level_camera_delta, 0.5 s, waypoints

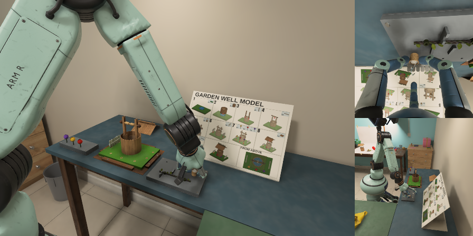R 83 406 515, 25 85 45, -58 -24 77, 60, tips 0 -20 147, 17 10 146, -65 37 147. Base. Camera 454, 2 37 93, 100 -4 0

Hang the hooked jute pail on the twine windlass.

R499505499500510499497t500502499i498498499m501500500 B500500500
